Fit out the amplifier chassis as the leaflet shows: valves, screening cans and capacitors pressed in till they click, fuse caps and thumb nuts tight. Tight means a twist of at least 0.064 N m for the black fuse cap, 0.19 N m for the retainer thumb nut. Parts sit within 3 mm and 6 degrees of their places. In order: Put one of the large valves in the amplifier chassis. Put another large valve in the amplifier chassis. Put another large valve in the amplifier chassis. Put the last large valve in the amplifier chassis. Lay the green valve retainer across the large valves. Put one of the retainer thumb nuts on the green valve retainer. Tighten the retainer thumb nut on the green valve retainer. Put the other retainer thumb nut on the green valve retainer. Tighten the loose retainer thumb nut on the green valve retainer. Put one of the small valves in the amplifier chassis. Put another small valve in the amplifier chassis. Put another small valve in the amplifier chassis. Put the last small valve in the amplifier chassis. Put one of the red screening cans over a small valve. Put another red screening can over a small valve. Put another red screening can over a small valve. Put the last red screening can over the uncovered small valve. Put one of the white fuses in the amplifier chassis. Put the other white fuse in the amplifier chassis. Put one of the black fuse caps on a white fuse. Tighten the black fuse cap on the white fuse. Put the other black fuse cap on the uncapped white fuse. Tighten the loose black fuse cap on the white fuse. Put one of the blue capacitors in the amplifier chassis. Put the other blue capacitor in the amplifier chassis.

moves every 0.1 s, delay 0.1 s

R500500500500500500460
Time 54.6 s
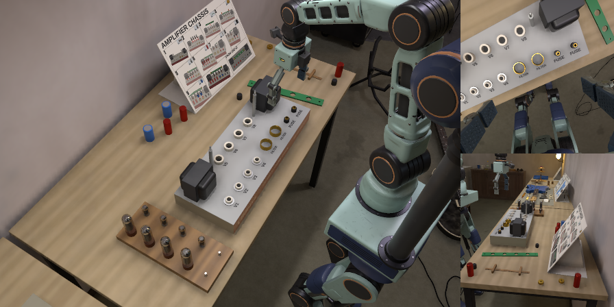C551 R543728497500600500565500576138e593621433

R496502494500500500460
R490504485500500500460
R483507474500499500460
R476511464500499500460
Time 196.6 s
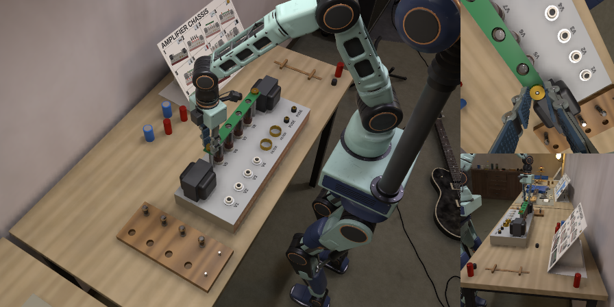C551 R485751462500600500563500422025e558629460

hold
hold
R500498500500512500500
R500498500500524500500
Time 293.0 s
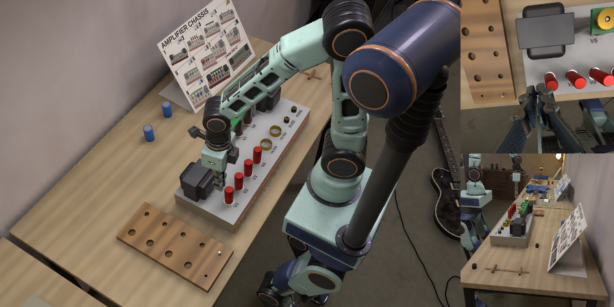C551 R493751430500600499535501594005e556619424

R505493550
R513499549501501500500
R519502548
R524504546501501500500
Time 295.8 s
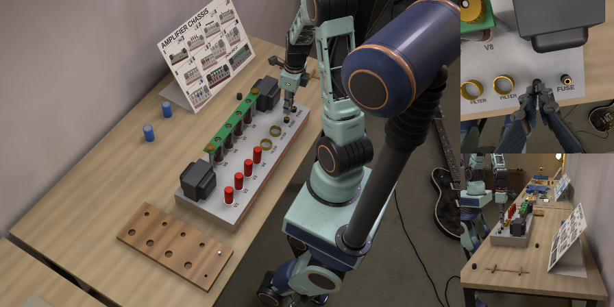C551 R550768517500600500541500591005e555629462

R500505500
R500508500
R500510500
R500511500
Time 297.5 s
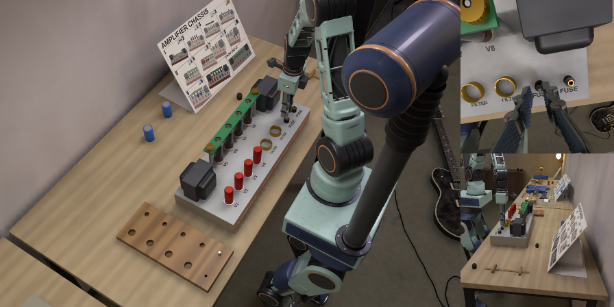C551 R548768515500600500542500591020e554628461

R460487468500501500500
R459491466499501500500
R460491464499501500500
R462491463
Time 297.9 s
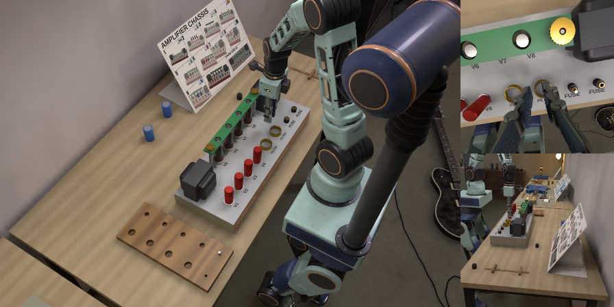C551 R531762502500600501543499590020e552624448

R464491460
R466491459499501500500
R468490458
R470490456
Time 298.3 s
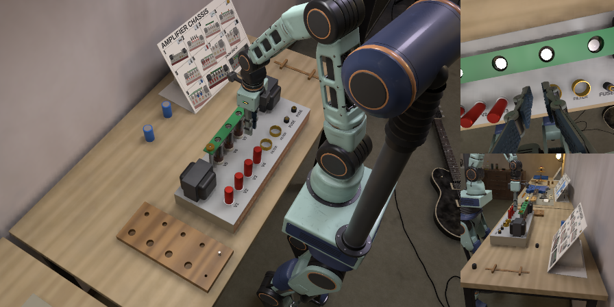C551 R515758485501600501544499590020e552621439

R473490455
R476491453499501501500
R478491452
R480494450499501500500
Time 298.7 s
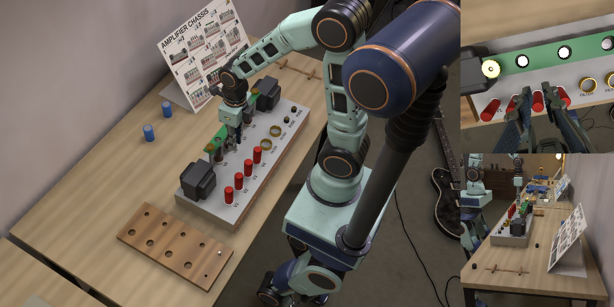C551 R502753465500600501545499589020e555620431

R483498449
R485503449499501500500
R488506449
R491512449
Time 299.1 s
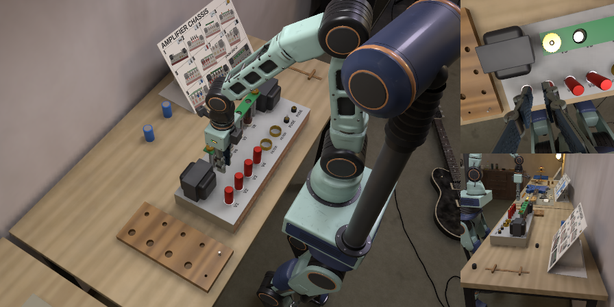C551 R495752442501600501546499589020e555619426

R494518451499501500500
R495525453
R497531456
R499534458
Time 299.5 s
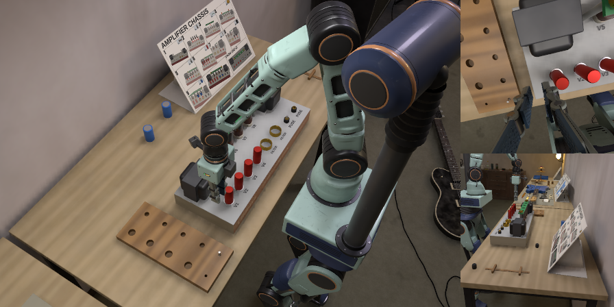C551 R491759420501600501547499588020e547621423

R501535459500501501500
R502533462
R502529468
R501523477
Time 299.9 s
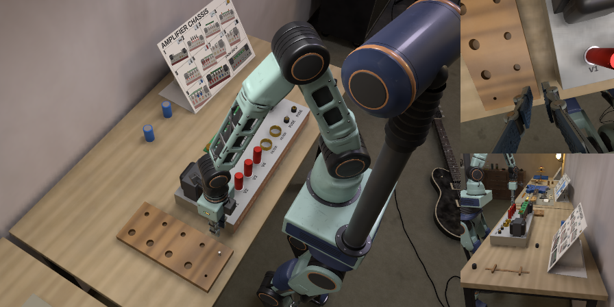C551 R492775401501600501548499588020e532627415

R501517484
R501510491
R500504497
hold
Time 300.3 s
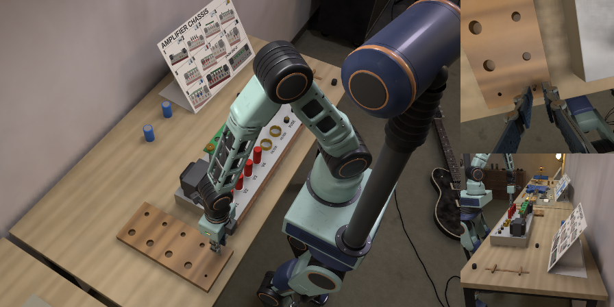C551 R493783394500600501548499588020e525632408

hold
hold
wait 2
R500500501
hold
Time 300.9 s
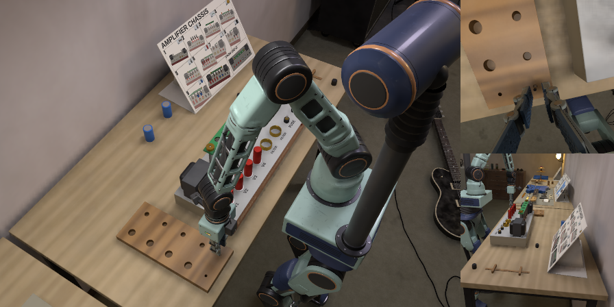C551 R492783394500600500548500588020e525632409

hold
hold
R500507497500500500508
R500514494
R500515496
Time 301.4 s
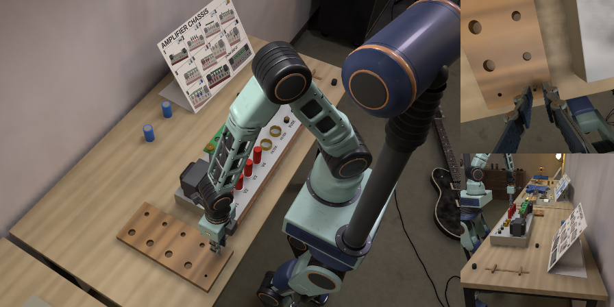C551 R493784393500600500548500588021e524633408

R500511499
hold
R500501500
hold
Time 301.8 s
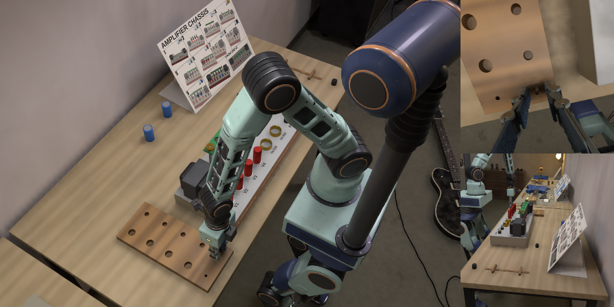C551 R492789392500600500548500588028e520636406

hold
R500500500500500500472
hold
hold
hold
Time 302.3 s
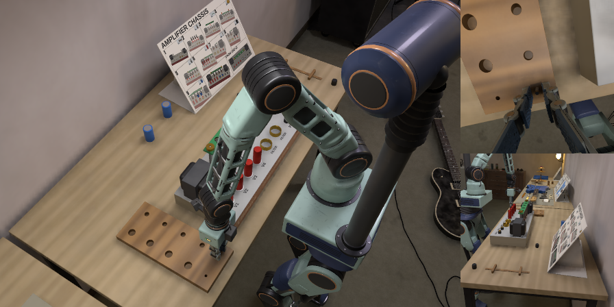C551 R492789392500600500548500588014e520636406

hold
hold
R500494500
R500483501
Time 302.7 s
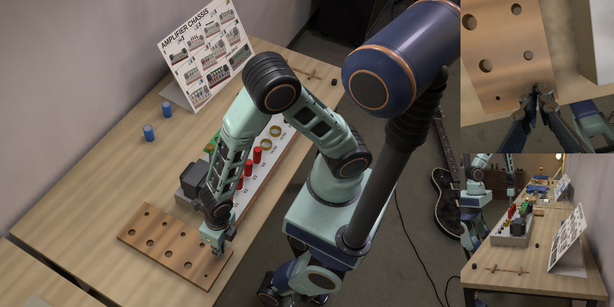C551 R492789392500600500548500588005e520636406

R500472508
R499464520
R498462531
R498465538
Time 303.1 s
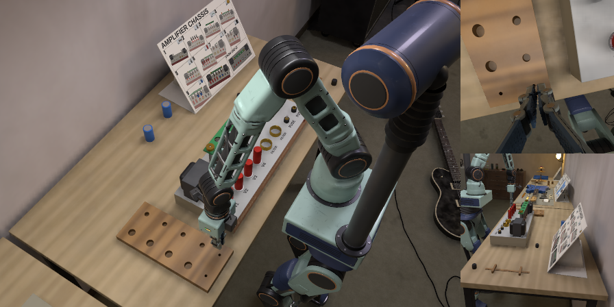C551 R492780395500600500548500588005e530629412

R499467542
R500467542500501499500
R500467542
R500467543
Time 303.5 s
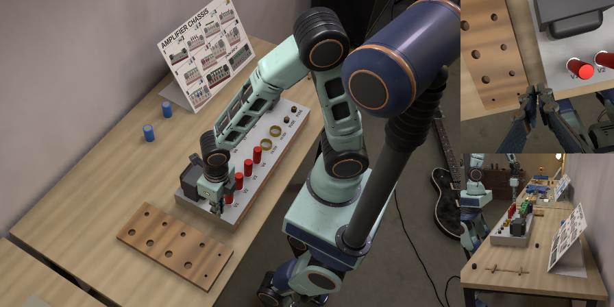C551 R491762414500600500548500588005e545622422

R501471545
R501476548
R502484551
R506492553500500500500
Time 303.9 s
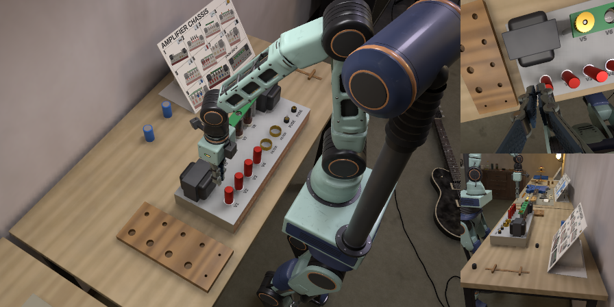C551 R492749434500600500548500588005e556619425

R512496552
R518498551
R521499550
R523500548
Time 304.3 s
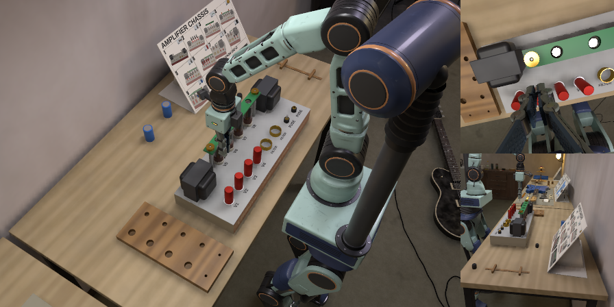C551 R497746457500600499548501588005e558619428

R524500548
R525500548501501500500
R527500547
R529500546
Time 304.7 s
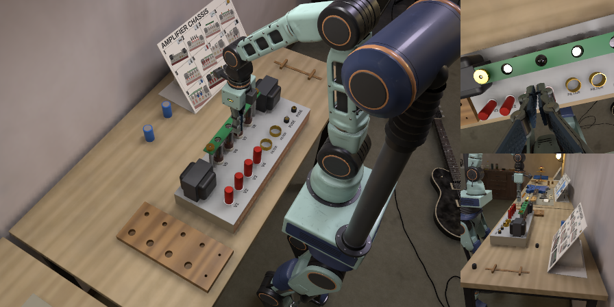C551 R508746479500600499549501587005e558619433

R531502544
R532504543
R534507541
R536509539
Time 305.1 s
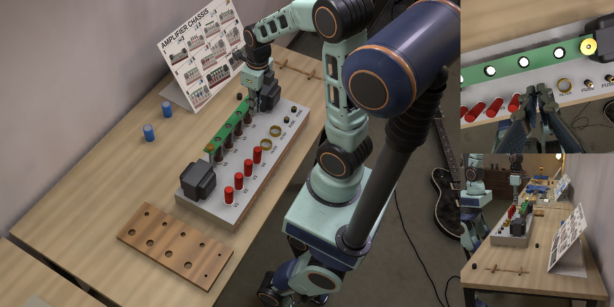C551 R521747499500600499549501587005e556621440

R538510538
R539510536
R539513534
R540518532
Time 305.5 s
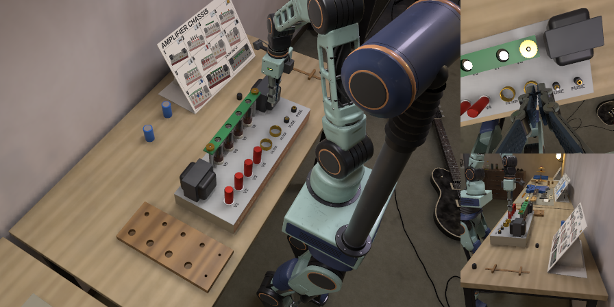C551 R538751515500600499549501587005e554624450

R536521527501501500500
R530523522
R522521516
R514516510
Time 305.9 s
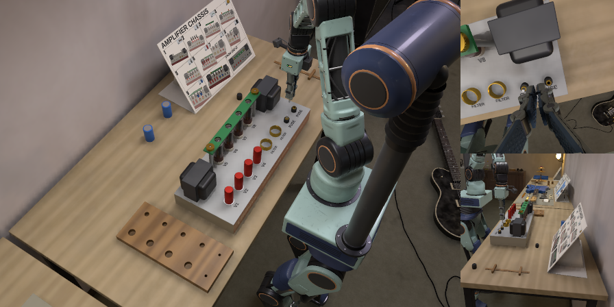C551 R554760527500600499550501587005e555630463

R508509505
hold
R500501500
hold
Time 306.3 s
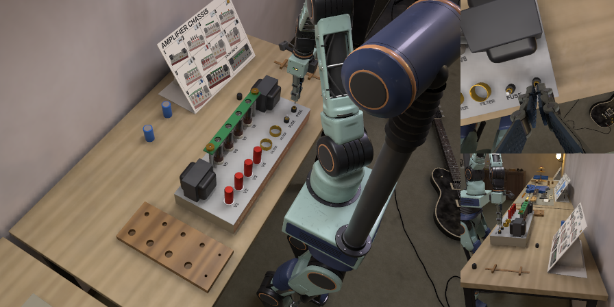C551 R558765530500600499550501587005e555632468

hold
R500505499
R500509498
R500508499
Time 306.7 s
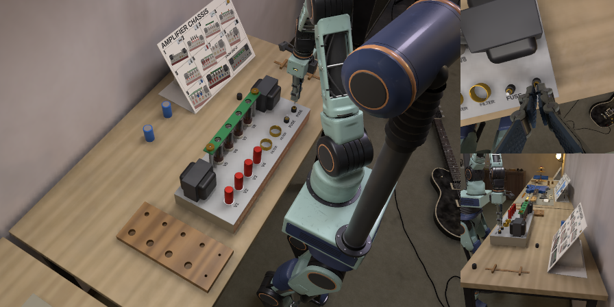C551 R558766530500600500550500587005e555632468

R500505500501500500500
R500504500
R500505500
R500508500
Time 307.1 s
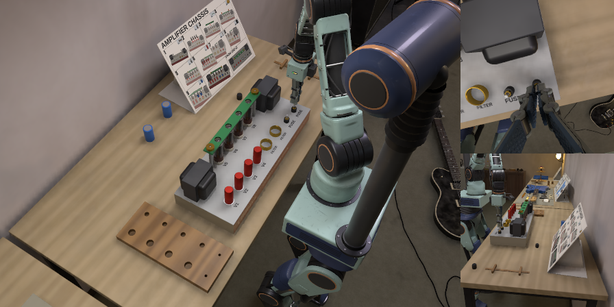C551 R558769530500600500550500587005e555633470

R500511501
R500511501
R500509501
R500506501
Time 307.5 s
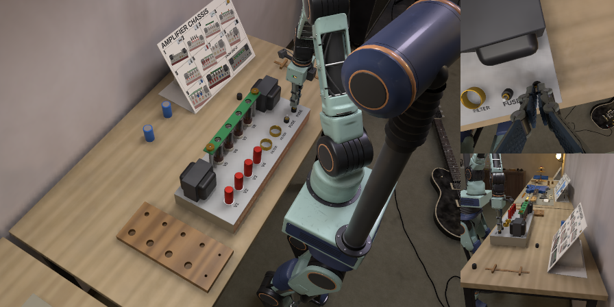C551 R558773530500600500550500587005e555635472

hold
hold
R500501501500500500530
hold
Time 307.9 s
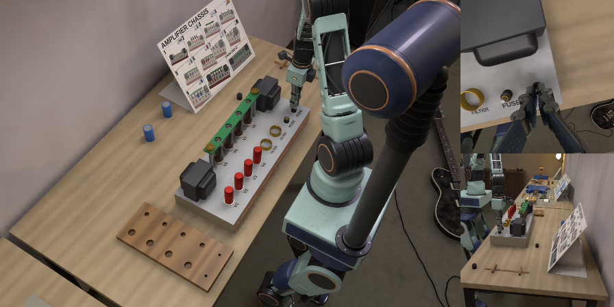C551 R558774530500600500550500587005e555636473

hold
hold
R500500499
hold
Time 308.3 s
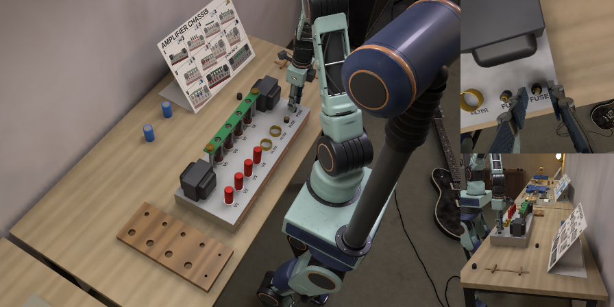C551 R558774530500600500550500587036e555636473

R501494501500499500500
R502483503
R509479510500495500500
R519483521500488500500
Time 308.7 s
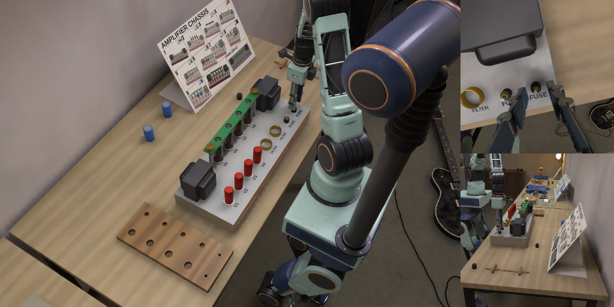C551 R559771530500600500549500587036e555634471

R527493531500483500500
R530503534500482500500
R531509535500482500500
R531513535500482500500
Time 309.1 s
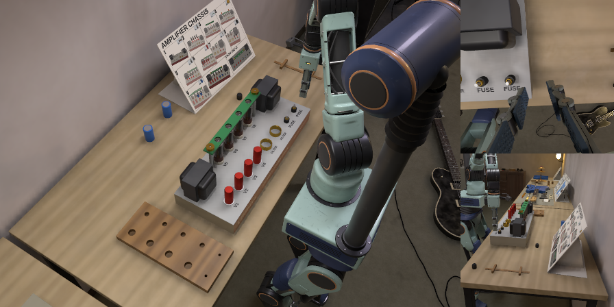C551 R567767540500600500531500595036e562637477

R531515535501481500500
R530515534501481500500
R530515535501481500500
R530515535501482499500
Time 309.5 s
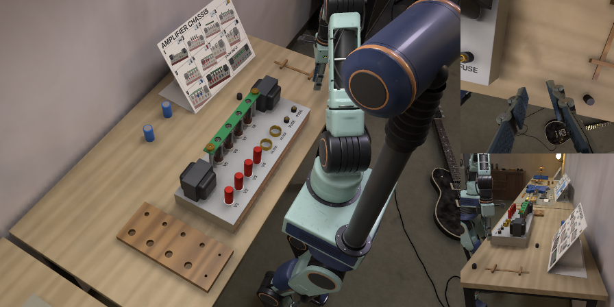C551 R583774558500600499500501600036e571648490

R531515535501482500500e518531521
R531514535501481500500e520535521
R528515532501483500500
R524515528502486500500
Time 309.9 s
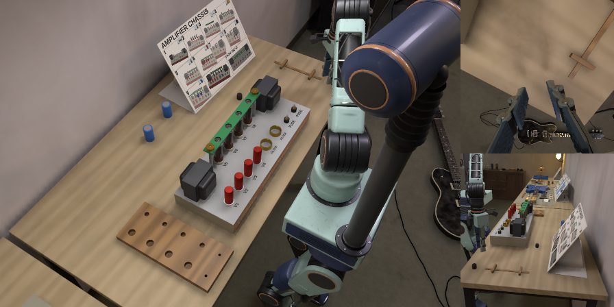C551 R596780573500600499471501596036e580663500

R519513522502488500500
R513511515501492500500
R507507509501496499500
R503503504501498499500
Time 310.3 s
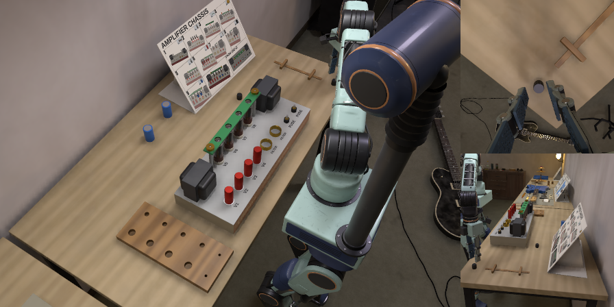C551 R604786582499600499455500589036e587677506

hold
hold
hold
R499509499500500500508
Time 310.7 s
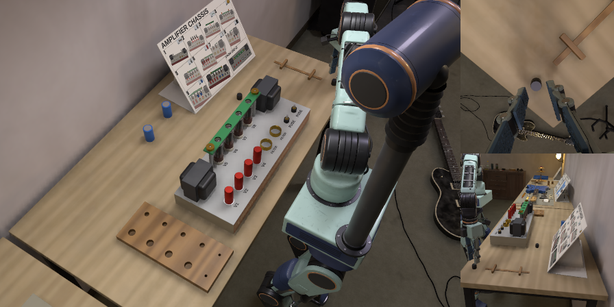C551 R606787584500600500453500588036e587678506

R499518498
R500519498
R500514500
R500510500
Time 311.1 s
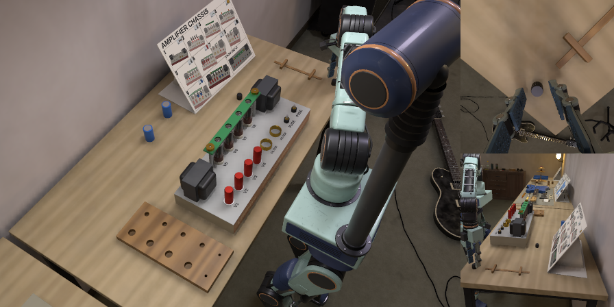C551 R605793583500600500453500588044e587681507

R500507500
hold
hold
hold
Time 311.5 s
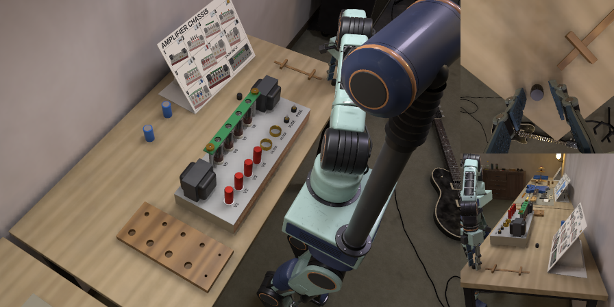C551 R605796583500600500453500588044e588683507

R500500500500500500466
hold
hold
hold
hold
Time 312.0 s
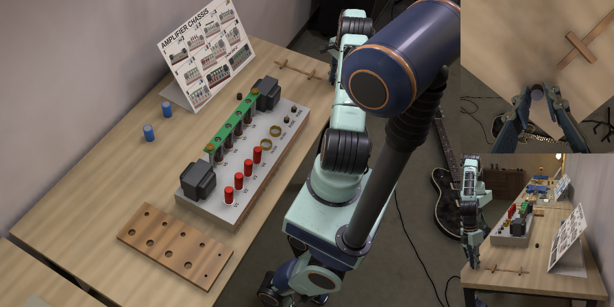C551 R605796583500600500453500588021e588683507

hold
R499495498
R496485495500498500500
R489477488500493500500
